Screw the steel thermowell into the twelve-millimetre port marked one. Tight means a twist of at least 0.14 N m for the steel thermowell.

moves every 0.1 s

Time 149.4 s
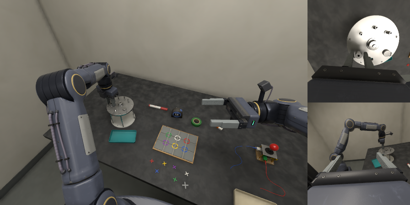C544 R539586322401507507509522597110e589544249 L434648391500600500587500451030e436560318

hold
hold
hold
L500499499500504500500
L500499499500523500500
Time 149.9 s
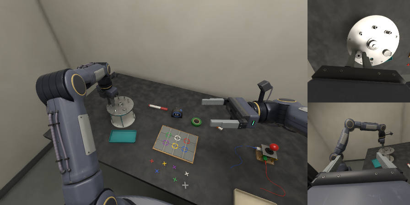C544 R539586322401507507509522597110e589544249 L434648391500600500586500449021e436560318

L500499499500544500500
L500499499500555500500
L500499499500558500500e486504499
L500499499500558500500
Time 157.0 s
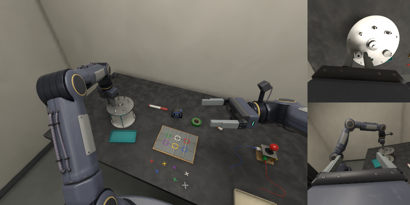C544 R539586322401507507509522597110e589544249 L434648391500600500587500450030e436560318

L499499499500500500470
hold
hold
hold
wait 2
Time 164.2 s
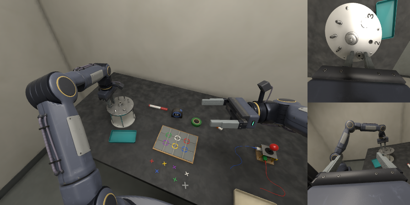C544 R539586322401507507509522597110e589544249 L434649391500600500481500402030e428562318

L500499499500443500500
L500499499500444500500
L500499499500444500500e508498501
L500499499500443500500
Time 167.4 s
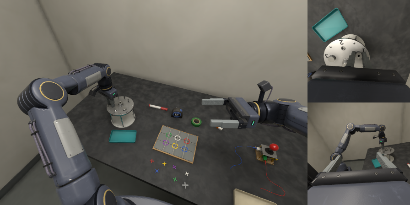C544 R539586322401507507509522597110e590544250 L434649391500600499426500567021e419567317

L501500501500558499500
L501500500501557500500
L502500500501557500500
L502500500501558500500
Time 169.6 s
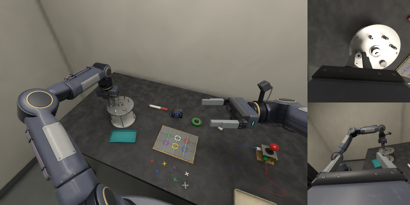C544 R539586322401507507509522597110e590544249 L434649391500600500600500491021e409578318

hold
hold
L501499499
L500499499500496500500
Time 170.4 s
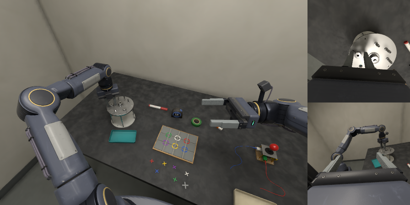C544 R539586322401507507509522597110e589544249 L435649391500600500589500546031e411575318

L500498499500448500500
L500499499500450500500
L500499499500449500500
L500499499500448500500
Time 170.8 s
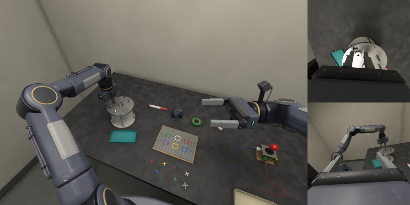C544 R539586322401507507509522597110e589544249 L434649391500600500534500594031e413573318

L500499499500450500500
L500499499500450500500e505496500
L501499499500449500500
L500499499500448500500
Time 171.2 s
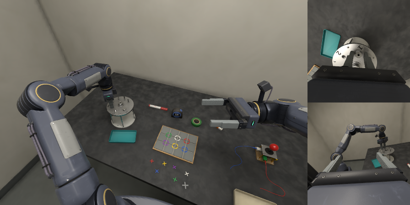C544 R539586322401507507509522597110e590544249 L435649391500600500461500592031e416570318

L500499499500449500500
L500499499500449500500
L501499499500448500500
L500499499500453500500e505497500
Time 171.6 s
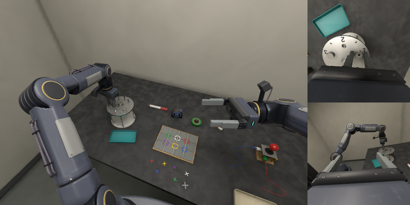C544 R539586322401507507509522597110e589544249 L435649391500600500413500550031e420567318

L500499499500470500500
L500499498500489500500
hold
L500499499
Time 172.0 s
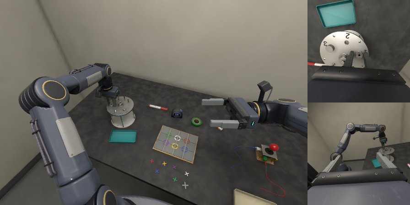C544 R539586322401507507509522597110e589544249 L435649391500600500403500524031e420567318

L500499499500501500469
L500499499
hold
hold
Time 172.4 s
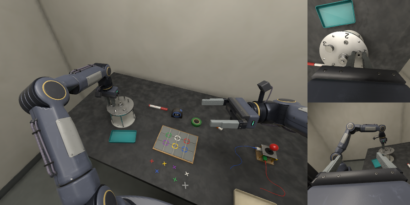C544 R539586322401507507509522597110e589544249 L434649391500600500403500525021e420567318

hold
hold
L501499499500503500500
L501499499500521500500
L501499499500540500500
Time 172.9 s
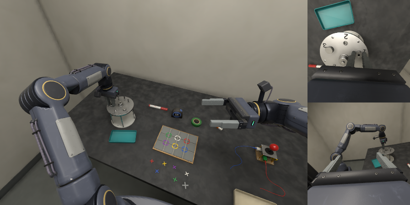C544 R539586322401507507509522597110e589544249 L434649391500600500407500537021e420567318

L501499499500549500500
L501499499500551500500
L501499499500551500500
L501499499500552500500e490509501
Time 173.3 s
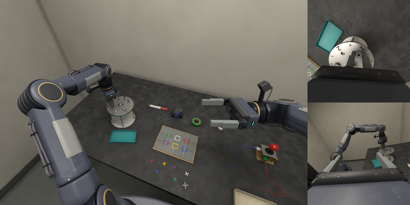C544 R539586322401507507509522597110e590544249 L434649391500600500455500589021e417569318

L501499499500551500500
L500499500500551499500
L500499500500551499500
L500499500500551500500
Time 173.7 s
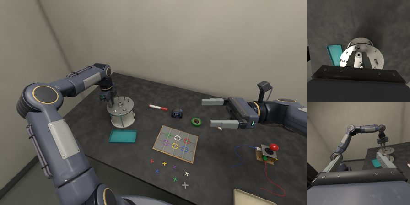C544 R539586322401507507509522597110e590544249 L435649391500600499527501596021e414572318

L500499500501552500500
L501499501501551500500
L501499501501552500500e492511501
L501499500501553500500
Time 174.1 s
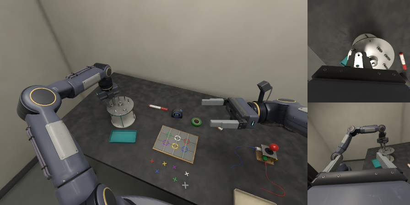C544 R539586322401507507509522597110e590544250 L434649391499600499585501553021e411575318

L502499500501553499500
L502499500500549499500
L502498500500532500500
hold
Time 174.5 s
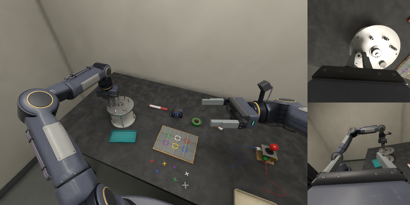C544 R539586322401507507509522597110e590544249 L434649391500600500600500491021e409578318

hold
hold
L502497499500501499513
hold
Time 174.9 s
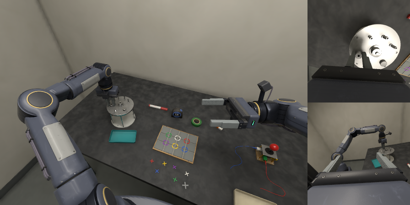C544 R539586322401507507509522597110e590544249 L434649391500600500599500489021e409578318

hold
hold
hold
hold
L500493498501499501500
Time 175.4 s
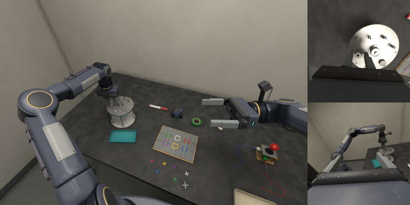C544 R539586322401507507509522597110e589544249 L435648391500600500599500489034e409578318

L500482497504500501500
L501473495508500501500
L501469492512500502500
L502469488515500502500e494470466
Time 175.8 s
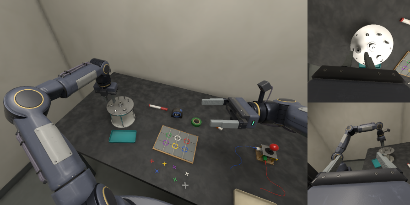C544 R539586322401507507509522597110e589544249 L435641390499600508599502489034e408570311

L502468483517500503500e495466457
L503472478517500503500
L504477477515500502500
L504483478512500501500
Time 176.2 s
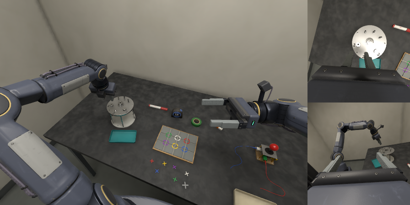C544 R539586322401507507509522597110e589544249 L436628382494594534599509491034e408555292

L503488481509500501500
L502492486506500501500
L502495492
L501497496501500500500
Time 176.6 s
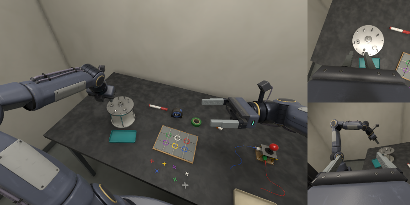C544 R539586322401507507509522597110e589544250 L437624377493590543599512492034e413548282

L500499498501500500500
hold
hold
hold
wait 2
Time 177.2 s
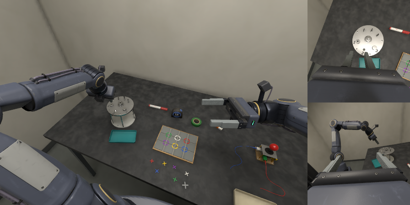C544 R539586322401507507509522597110e589544249 L437624376493590543599512492034e413547281

L499499499
hold
hold
hold
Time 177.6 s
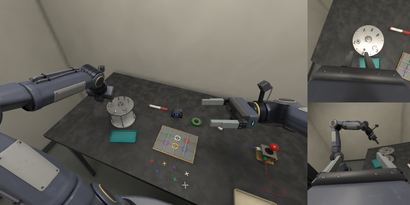C544 R539586322401507507509522597110e589544249 L437624376493590543599512492034e413547281

hold
hold
hold
hold
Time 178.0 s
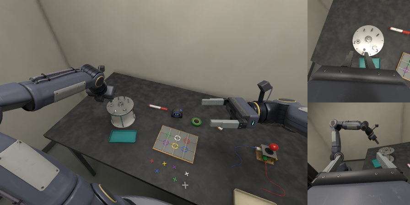C544 R539586322401507507509522597110e589544249 L437624376493590543599512492034e413547281

hold
hold
hold
hold
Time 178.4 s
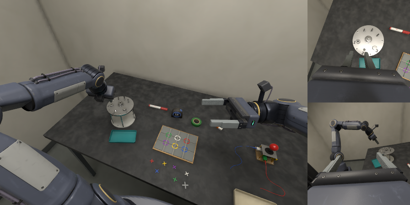C544 R539586322401507507509522597110e589544249 L437624376493590543599512492034e413547281

done
